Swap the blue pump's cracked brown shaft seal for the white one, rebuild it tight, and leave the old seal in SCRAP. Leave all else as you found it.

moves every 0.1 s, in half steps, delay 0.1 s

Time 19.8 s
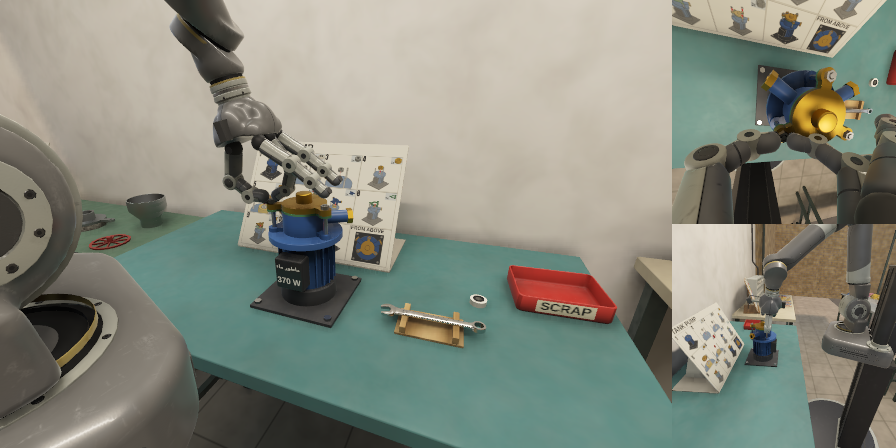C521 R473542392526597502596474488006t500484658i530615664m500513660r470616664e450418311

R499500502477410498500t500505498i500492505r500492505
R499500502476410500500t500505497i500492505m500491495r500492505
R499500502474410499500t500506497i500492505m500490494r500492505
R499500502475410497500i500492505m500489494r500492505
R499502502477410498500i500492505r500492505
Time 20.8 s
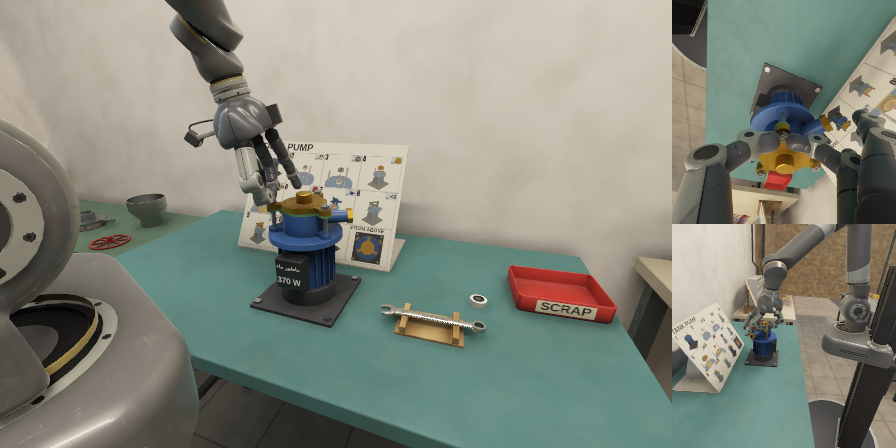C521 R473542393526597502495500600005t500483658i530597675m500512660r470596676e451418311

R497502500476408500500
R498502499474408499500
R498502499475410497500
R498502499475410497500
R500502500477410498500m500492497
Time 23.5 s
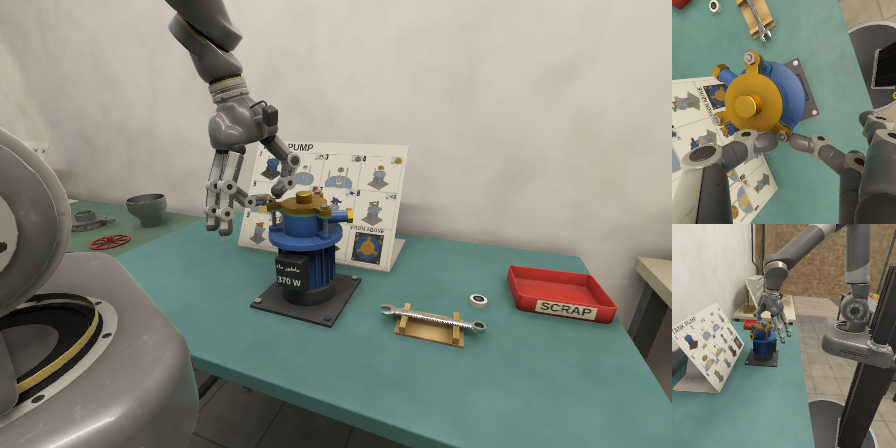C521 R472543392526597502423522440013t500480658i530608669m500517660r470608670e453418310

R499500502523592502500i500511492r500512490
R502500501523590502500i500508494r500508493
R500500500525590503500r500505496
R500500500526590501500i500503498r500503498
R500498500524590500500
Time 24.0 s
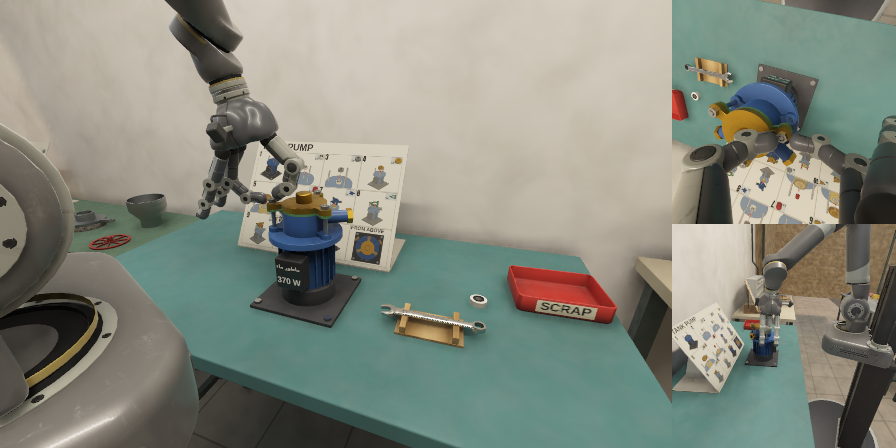C521 R472543393526597502407524528013t500480658i530624658m500517660r470624657e453418311

R502498501523590502500
R502500501525590503500i500501499
R500500500525590503500
R500500500523590502500
R502500501523590502500
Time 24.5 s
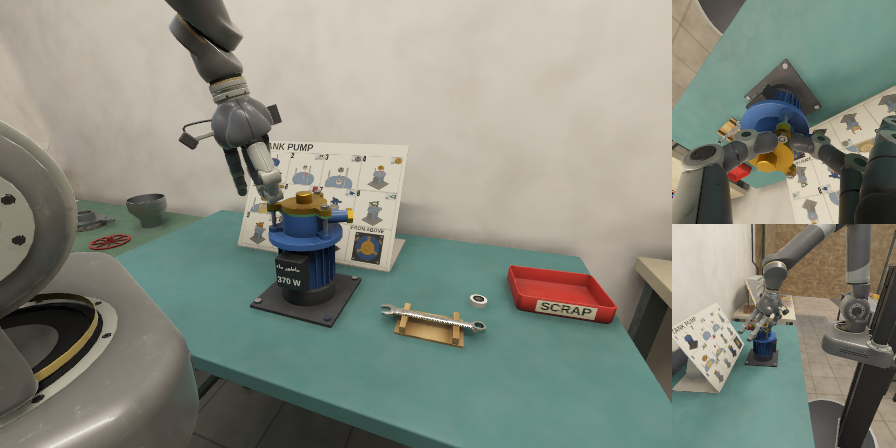C521 R472542393526597502473506596013t500480658i530623658m500517660r470625657e452418311

R503500500523590502500
R501498498525590503500
R500500500526590501500
R500500500524590500500
R501500498523590502500
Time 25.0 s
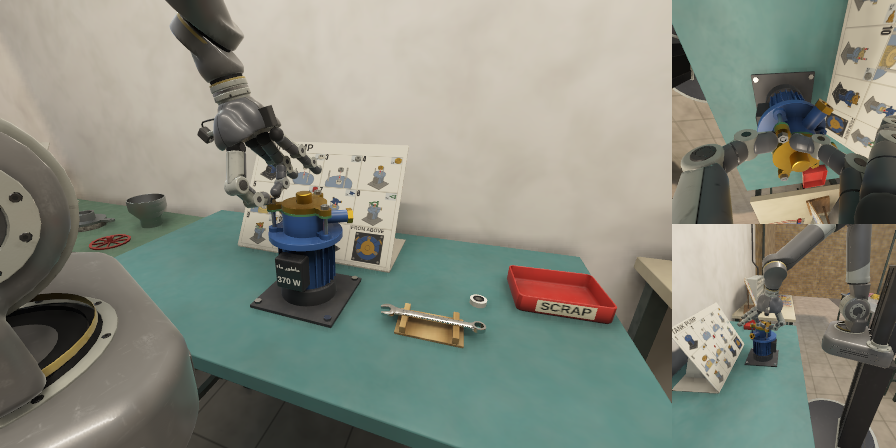C521 R473542393526597502550485585013t500480658i530623658m500517660r470625657e451418311

R501500498525590503500
R501500498525590503500
R500500500523590502500
R500500500524590500500
R500500497524590500500
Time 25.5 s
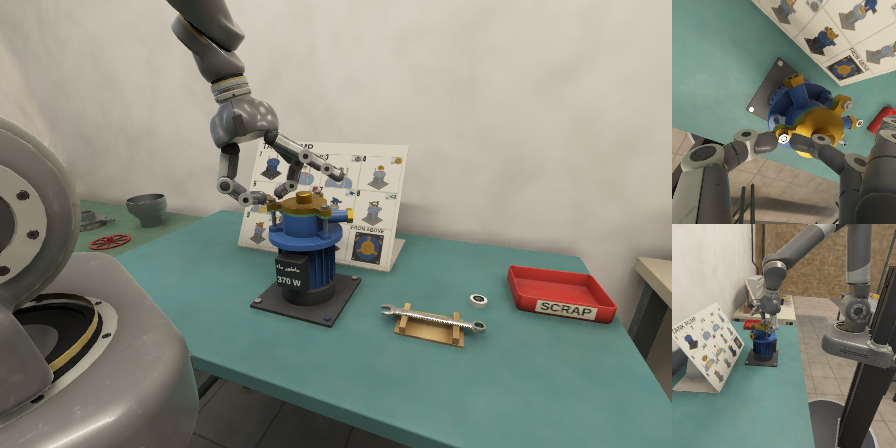C521 R473542393526597501596474510013t500480658i530623658m500517660r470625657e451418311

R500500497525592503500
R500500500525590503500
R500500500523588502500
R498500499517562500500
R500500500507524500500
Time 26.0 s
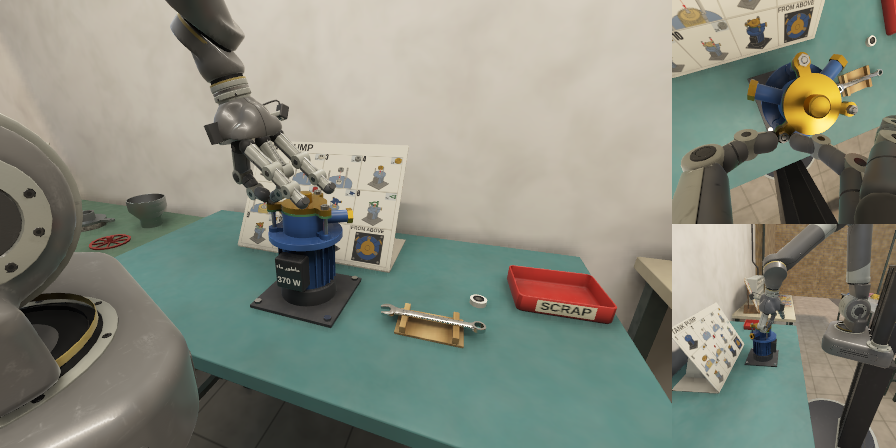C521 R473542392526597502566484427013t500480658i530623658m500517660r470625657e450418311

hold
hold
Rt500502500m500498500
Rt500505500m500495500
Rt500505500
R500500500498496499500t500505500m500495500
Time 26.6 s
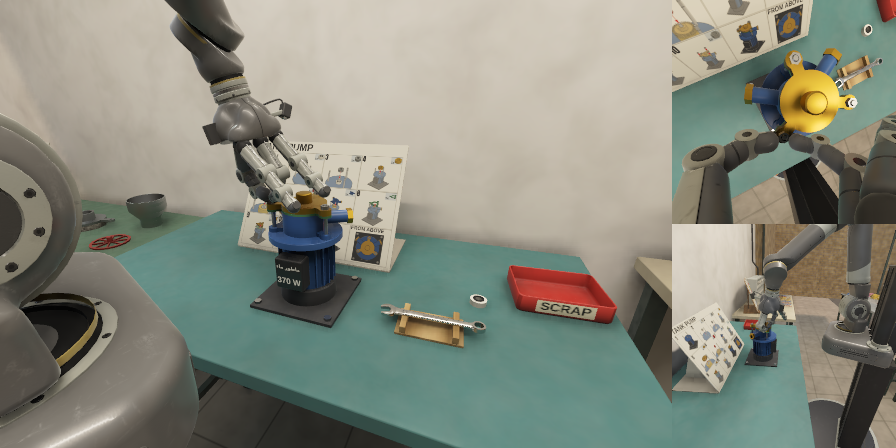C521 R473542392526597502565484426008t500483658i530623658m500514660r470625657e450418311

R500500500494478498500t500499499m500499499
R500500500488456499500t500501498i500500499m500495497r500498502
R500500500481434499500t500502498i500497502r500494505
R500500500477416498500t500503498i500496503m500494497r500493506
R500500500476410500500i500497502m500493496r500494505
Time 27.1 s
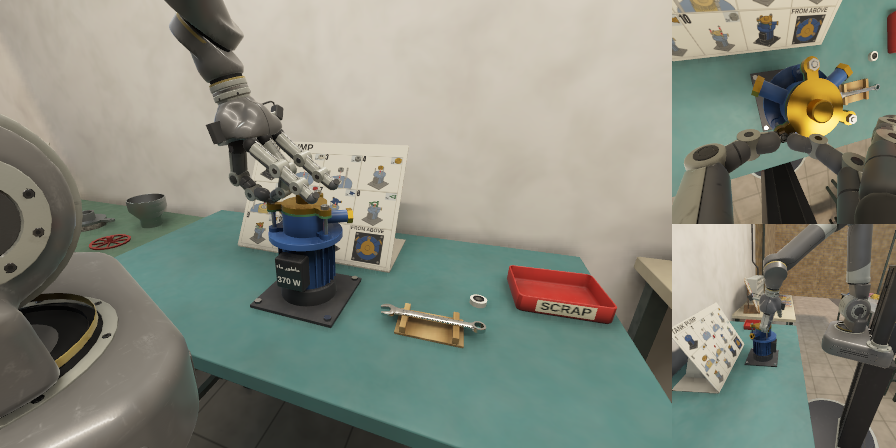C521 R473542392526597502585478452007t500483658i530620661m500514660r470623659e450418311

R502500501476410500500t500504498i500499501m500492496r500492506
R500500503477410498500i500499500r500492506
R499500502477408498500t500505498i500499500m500491496r500492505
R499500502475408497500i500498501m500491495r500493505
R499500502475410497500t500506497i500492505m500490495r500493504
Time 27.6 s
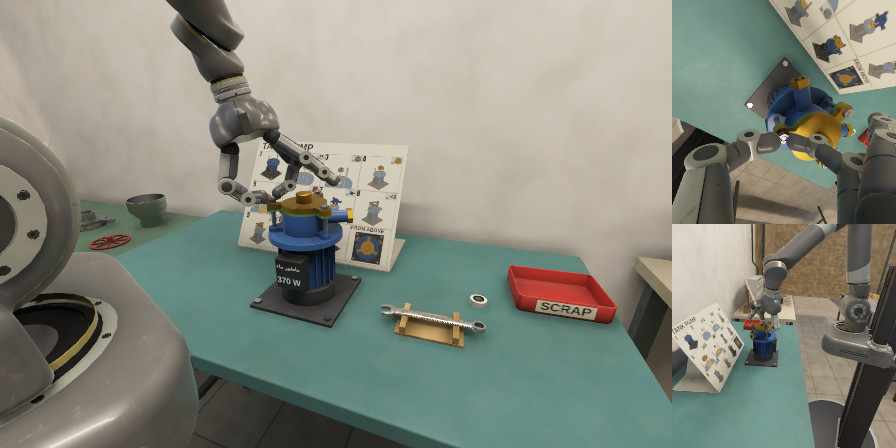C521 R473542393526597502588476541006t500484658i530612667m500513660r470611668e451418311

R499500502476410500500i500492505r500492505
R499502502476410500500i500492505r500495503
R499502502475410497500i500493504r500495503
R497502500475410497500
R497502500477410498500
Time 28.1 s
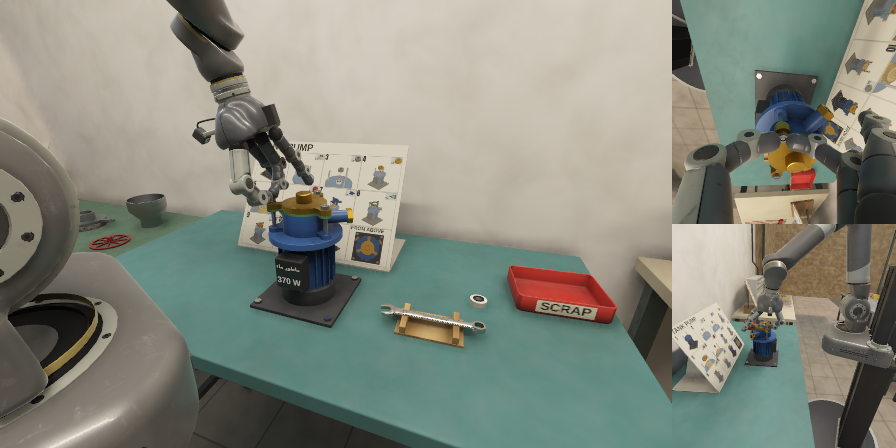C521 R473542393526597502521493597006t500483658i530603673m500512660r470602673e451418311

R498502499477410498500i500497501
R498502499474408499500
R500502500474408499500i500497501m500492496r500499500
R500502500475410497500i500497501
R500502500475410497500
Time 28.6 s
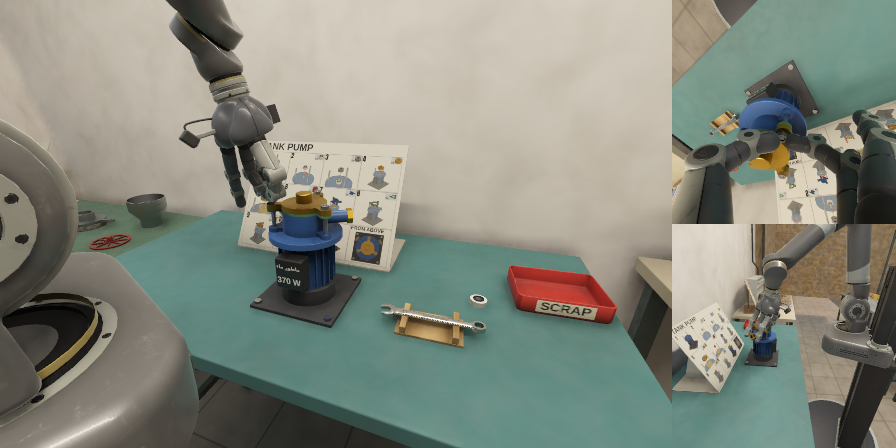C521 R472542393525597502438515577005t500483659i530597675m500512659r470599675e452418311

R500502500475410497500i500498501m500493497r500497501
R500502500477410498500
R500502500476410500500
R500502500474410499500t500507495m500493498r500498501
R500502500475408497500
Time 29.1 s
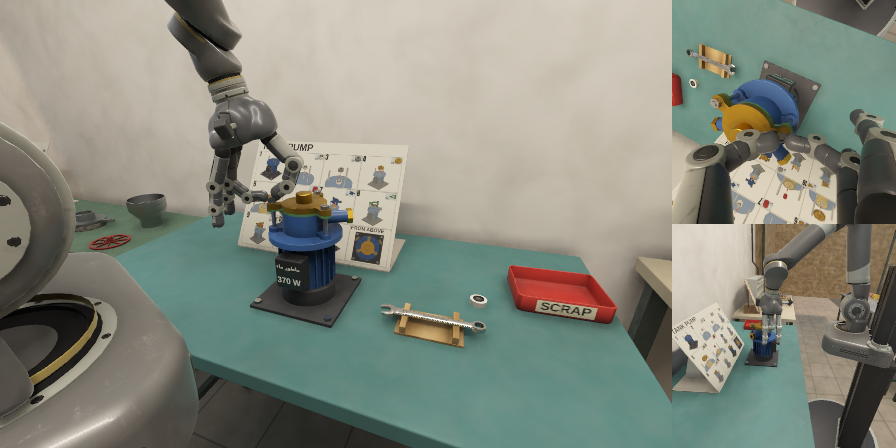C521 R472542392526597502404526487005t500483659i530595676m500512659r470596676e452418311

R500502500477408498500
R500502500477410498500
R499502502475410497500
R499502502475410497500
R499502502483438500500
